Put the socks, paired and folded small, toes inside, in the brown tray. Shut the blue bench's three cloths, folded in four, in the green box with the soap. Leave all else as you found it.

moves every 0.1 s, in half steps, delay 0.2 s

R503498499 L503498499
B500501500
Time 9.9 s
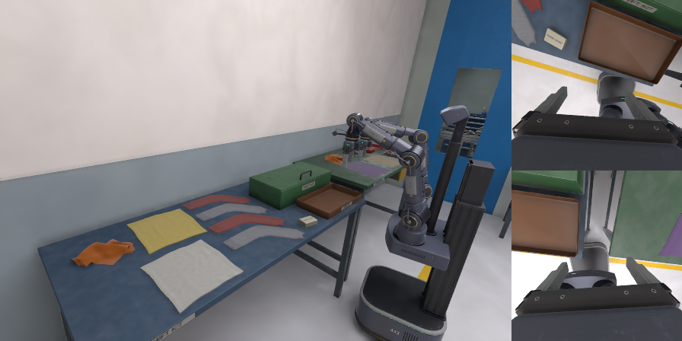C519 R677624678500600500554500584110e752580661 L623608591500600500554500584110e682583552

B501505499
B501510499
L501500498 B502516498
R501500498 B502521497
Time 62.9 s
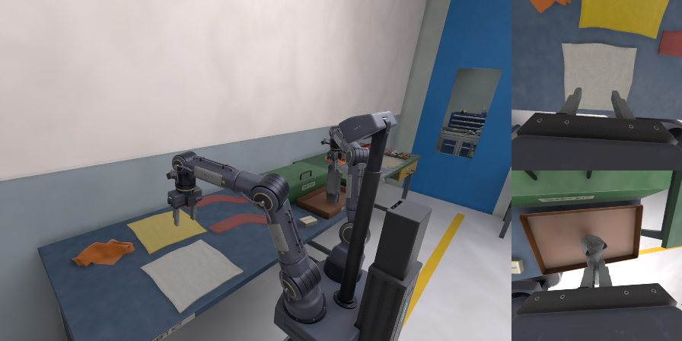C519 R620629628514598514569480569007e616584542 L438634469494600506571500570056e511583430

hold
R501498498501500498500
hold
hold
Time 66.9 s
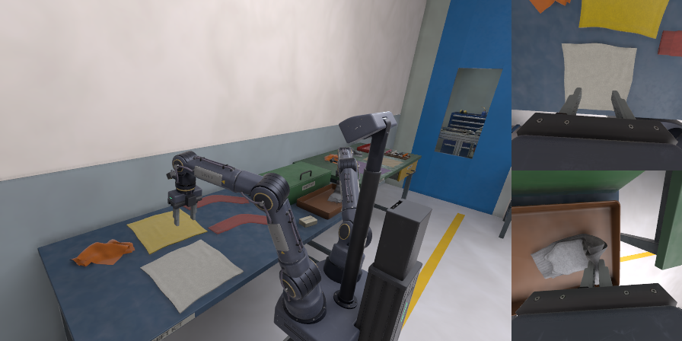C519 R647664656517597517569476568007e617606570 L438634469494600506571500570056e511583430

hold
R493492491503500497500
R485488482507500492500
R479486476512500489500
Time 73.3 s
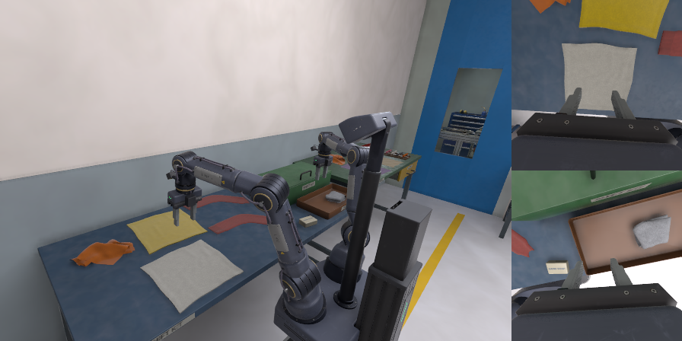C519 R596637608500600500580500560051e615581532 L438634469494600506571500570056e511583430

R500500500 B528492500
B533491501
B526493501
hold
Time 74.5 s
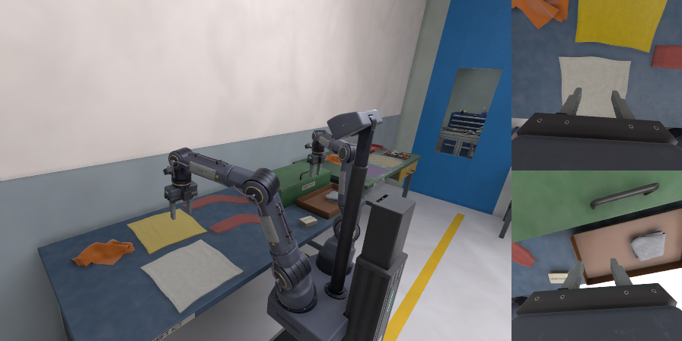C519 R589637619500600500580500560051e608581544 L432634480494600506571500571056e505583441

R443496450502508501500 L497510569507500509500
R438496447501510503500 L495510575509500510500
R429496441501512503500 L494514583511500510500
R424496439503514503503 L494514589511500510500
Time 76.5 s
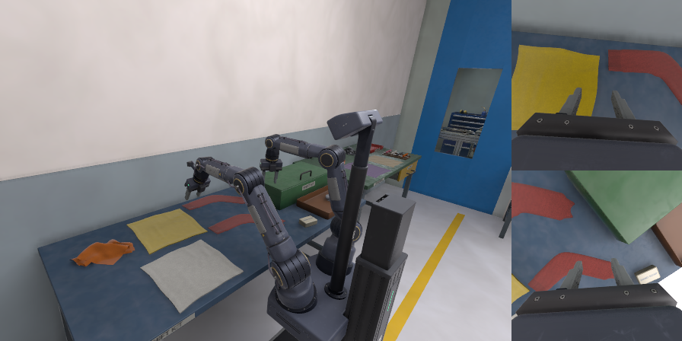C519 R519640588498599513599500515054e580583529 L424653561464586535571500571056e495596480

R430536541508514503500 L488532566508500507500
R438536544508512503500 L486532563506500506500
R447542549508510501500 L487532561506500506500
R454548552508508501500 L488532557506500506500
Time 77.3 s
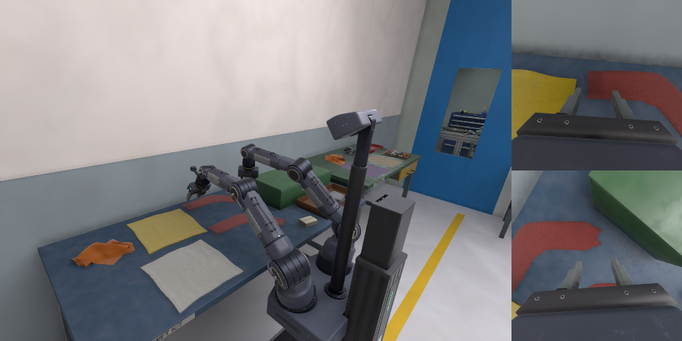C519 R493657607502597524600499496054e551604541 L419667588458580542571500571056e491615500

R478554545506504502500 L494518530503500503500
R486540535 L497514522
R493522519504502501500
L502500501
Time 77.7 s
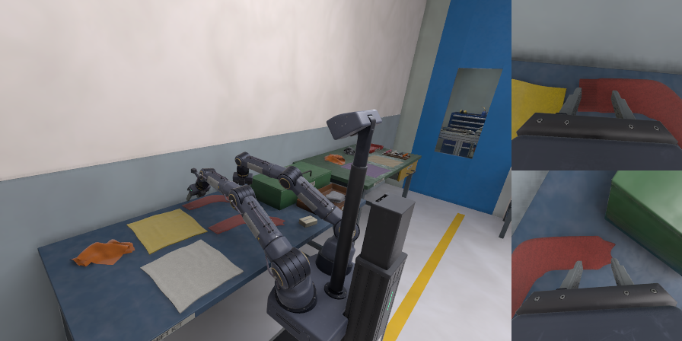C519 R486670618502596528600500492054e544617550 L417672596456578544571500571056e489625506

hold
hold
hold
hold
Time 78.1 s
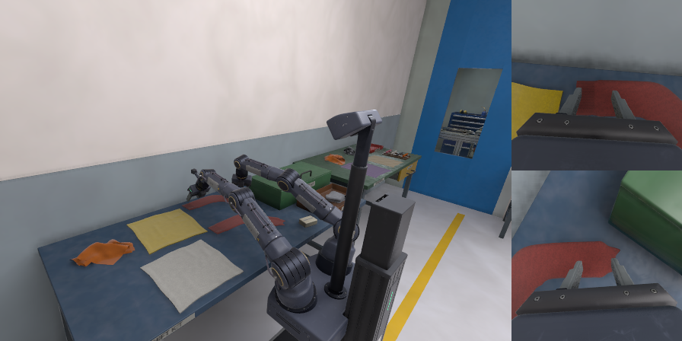C519 R485673621502596529600500491054e543620552 L417673598456578544571500571056e489628508

L501498496
hold
L501498496
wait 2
R502508501 L501508498
R501516503 L499516497
R503524503500502500500 L499522497
R503522503 L499520497
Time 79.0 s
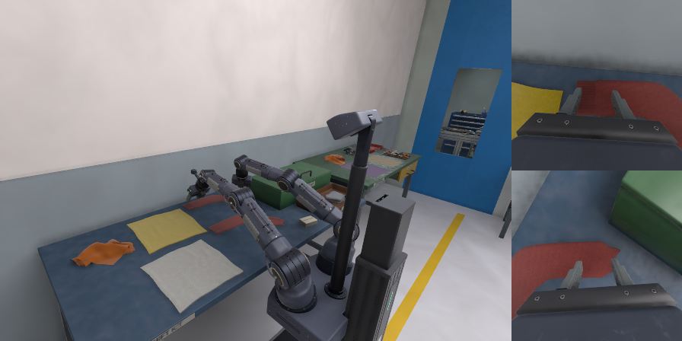C519 R485673621502596529600501491054e543620552 L416674597455578544571500571056e489628508

R503522503 L499520497
R501522504500502500500 L498520499
R501520503 L500516500
R502514501 L503512499
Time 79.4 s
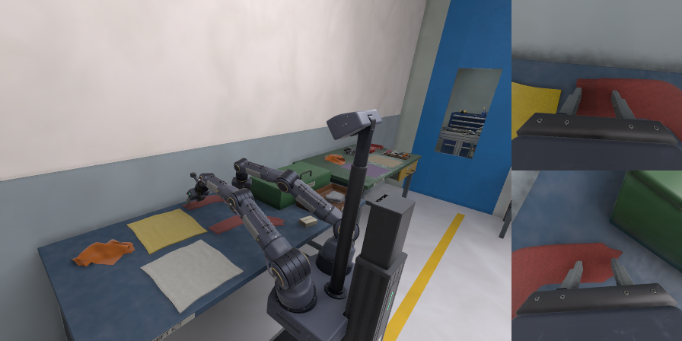C519 R485679622503596529599500490054e542621552 L415679597456578544571500571056e488629508

R503510499 L503510497
R501510498 L503510499
R503508499 L501508498
R503504499500500500495 L501504498500500500491
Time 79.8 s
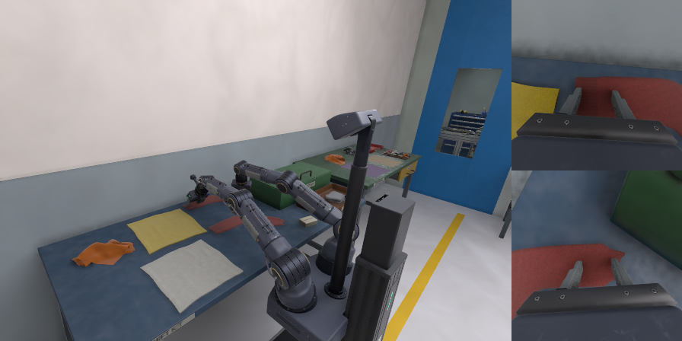C519 R485682623503596529599500489054e542623553 L415682597456578544571500571056e488630508

R501500498 L504502499
R496500499500500500490 L506502502500500500490
R494500498 L508502503
R494500500500500500490 L508502503
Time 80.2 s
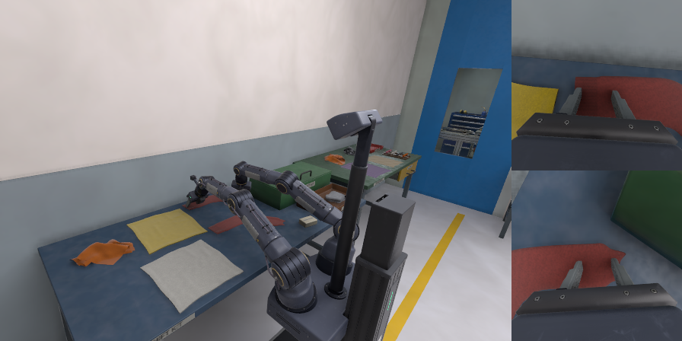C519 R485683623503596529599500489053e541623553 L415682598455578544571500571056e488630508

R496500501 L508502503500500500490
R496500501500500500493 L508502503500500500490
R496500499 L508502503500500500493
R494500498500500500494 L508502503498500499490
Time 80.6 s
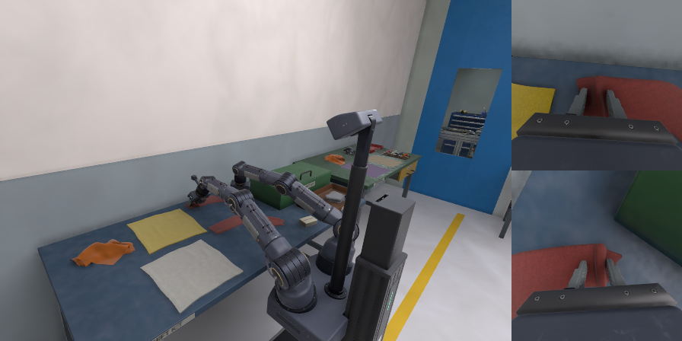C519 R483683623503596529599500489030e541625554 L416682599455577545571500571036e488630509

R494500500 L508502503498500499494
R496500501500500500494 L508502503501500498490
R496500499 L508502503
R496500499500500500493 L508502503500500500495
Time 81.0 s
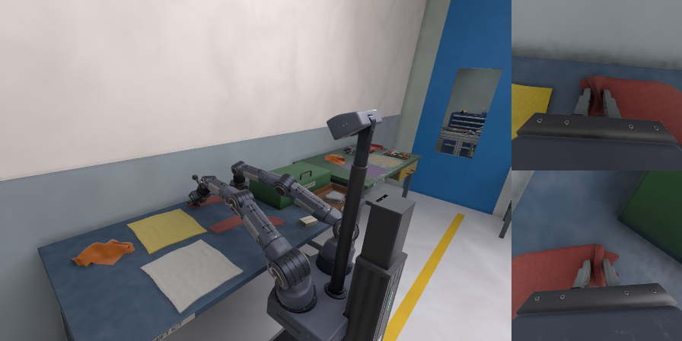C519 R481683623503596529599500489018e540628555 L417682600455578544571500571017e489631509

R494500498 L508502503
R496500501500500500497 L508502503498500499496
R496500501 L508502503
R496500499 L508502503500500500503
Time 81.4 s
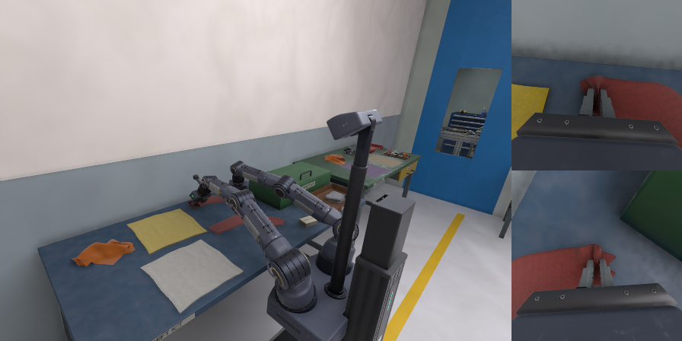C519 R480683623503596529599500489006e540631557 L418682601455577545571500571006e489631510

hold
R501500498 L504502499
hold
R503500499500500500495 L503502499501500498495
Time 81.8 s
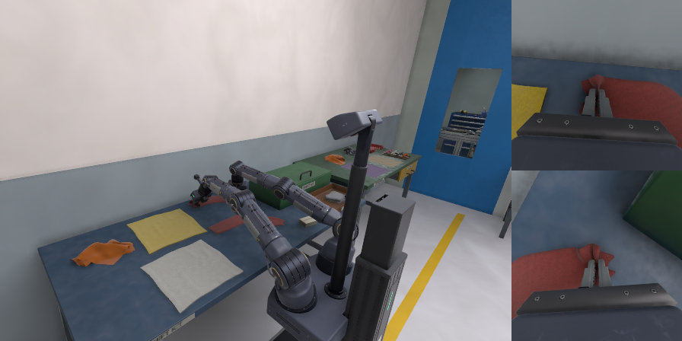C519 R479683623503596529599500489006e539633558 L419682601455577545571500571006e490631510

hold
hold
hold
hold
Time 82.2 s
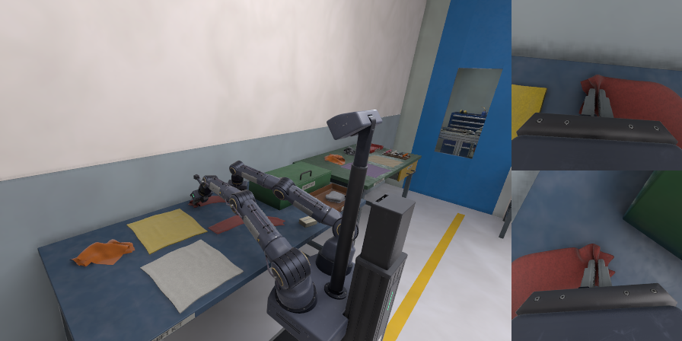C519 R479683623503596529599500489006e539634559 L419682602456577545571500571006e490632510

hold
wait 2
L503502497
hold
hold
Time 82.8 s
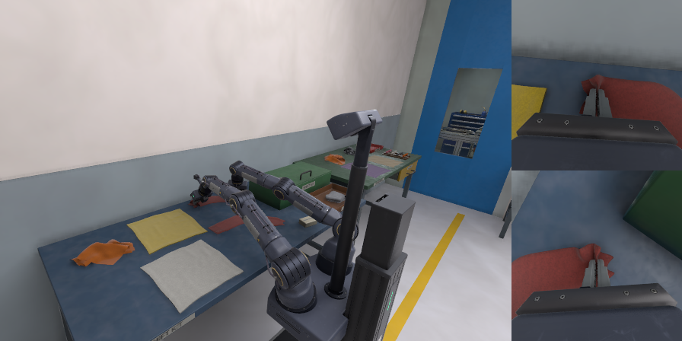C519 R479683623503596529599500489003e539634559 L419682602456577545571499571003e490632510

hold
R507488492 L509490493498500499500
R513474488 L513476488
R519458481 L519460481
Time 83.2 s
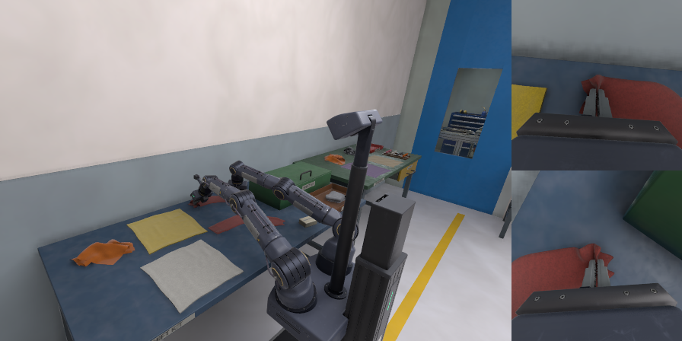C519 R479683623503596529599500489003e539634559 L419682601456577545571500571003e490632510

R522450478 L523450476
R526446475 L526446473
R528446474e515450463 L528444474
R531442473 L529442472
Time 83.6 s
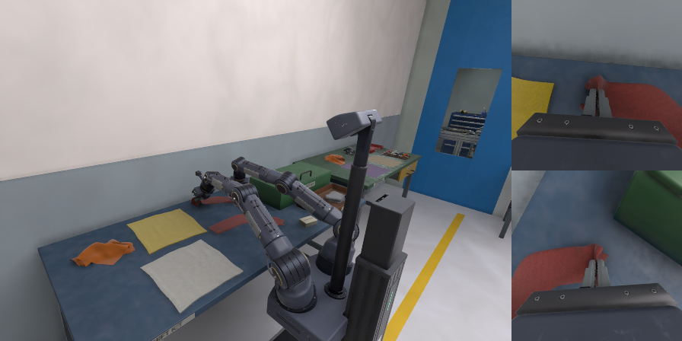C519 R483675620503596529599500489003e541624553 L423675598456578545571500571003e492623507

R531436471 L530438470
R535432468 L533432467
R536434464 L535434466
R539444461 L539442463
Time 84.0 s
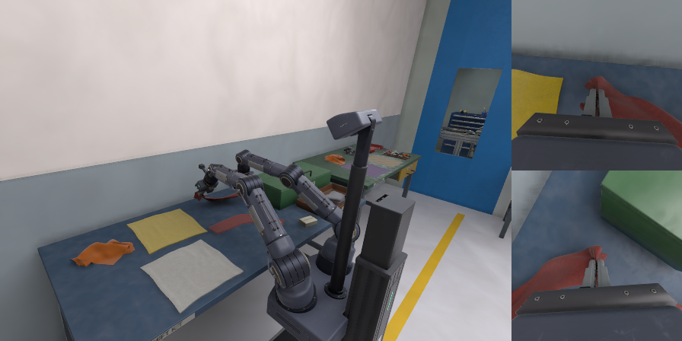C519 R488663614503596529599500489003e545613546 L429662592456578545571500571003e497610501

R541460461 L539460461
R546476459 L545476461
R552486455 L552486459
R562492450 L559492457
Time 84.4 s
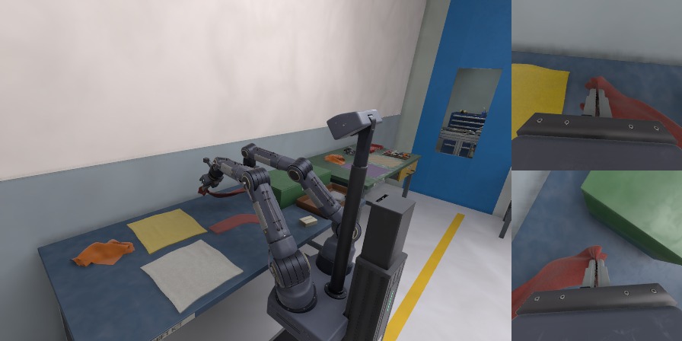C519 R496653606503596529599500489003e552601538 L436652584456578545571500571003e502599492

R568494450 L564494457
R570496452 L565496459
R565496455e556466460 L559496464
R551498463e545476467 L549498470
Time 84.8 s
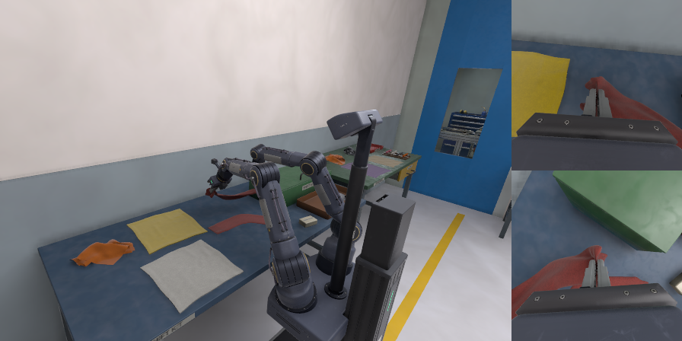C519 R509651596503596529599500489003e563590528 L448651576456578545571500571003e510590483

R540500470 L538500475
R524504481 L523506483
R511510487 L512512485
R507518487 L507520487
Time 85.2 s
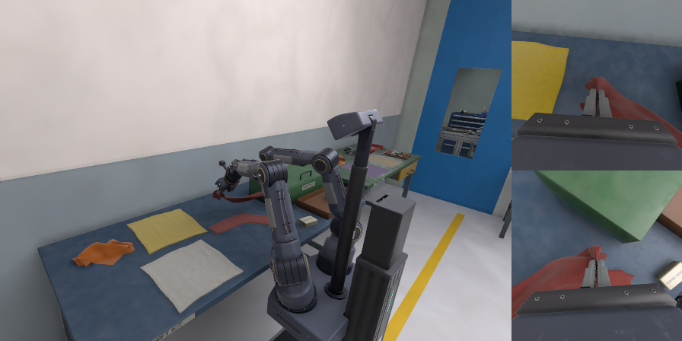C519 R518651590503596529599500489003e574584521 L457650570456578545571500571003e516585476

R505524485 L505522487
R507524479 L507522481
R509522474 L509520474
R511520468 L512522466
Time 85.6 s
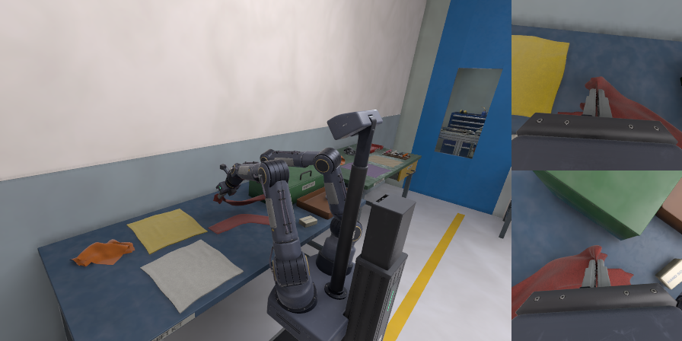C519 R519655587503596529599500489003e575584519 L458654568456578544571500571003e517584474

R513522464 L513522464
R513526462 L515526463
R513530462 L513530462
R513532462 L515534463
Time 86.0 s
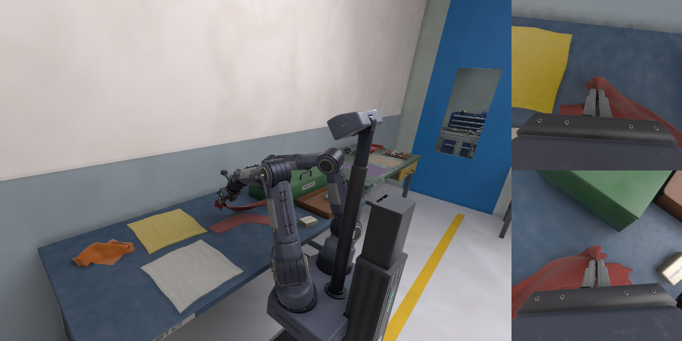C519 R521660581503596529599500489003e578583516 L460659562456578545571500571003e518583471

R513534464 L513534464
R514538465 L513536464
R513538469 L513538469
R509538474 L510538472
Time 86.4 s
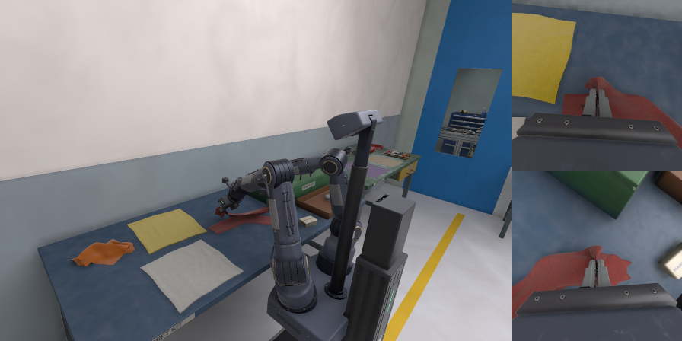C519 R524668573503596529599500489003e580582512 L463667553456578545571500571003e520581467

R508536477 L510536478
R506532483 L506532483
R507526487 L507526487
R505522491 L505522491
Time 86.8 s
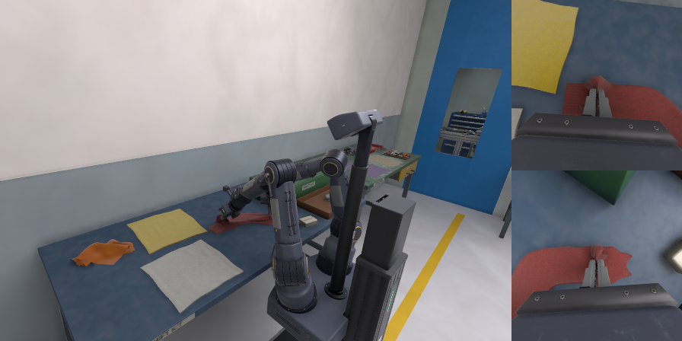C519 R526676567503596529599500489003e579583509 L465675548456578544571500571003e522581468

R505520491 L505520493
R502516494 L502516494
R501510496 L502510494
R501504498 L501506496
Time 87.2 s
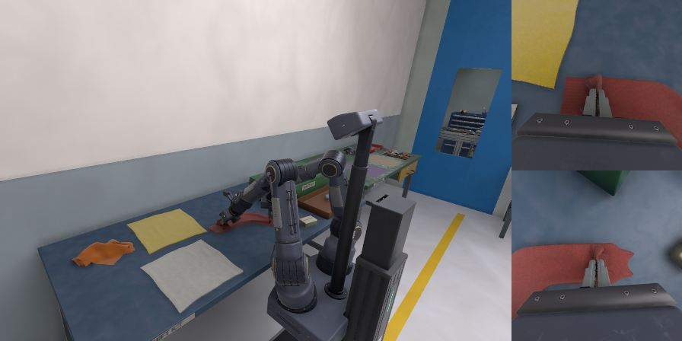C519 R526681566503596529599500489003e578583508 L465680547456578545571500571003e523582471

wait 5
L502498501
hold
hold
L500498500
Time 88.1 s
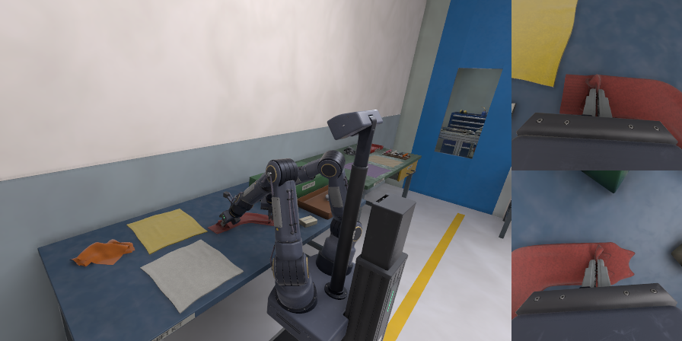C519 R526682565503596529599500489003e577584508 L466681546456578544571500571003e524582472

hold
hold
R503504499 L503502499
R503506499500500500510 L503506499500500500510
R503506499500500500506 L503506499500500500506
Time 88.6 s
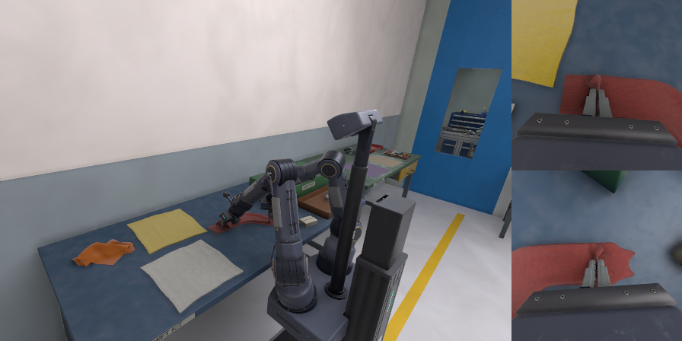C519 R526682565503596529599500489003e577584508 L465681546456578544571500571003e523582472

hold
hold
L500500500
L500500500500500500497
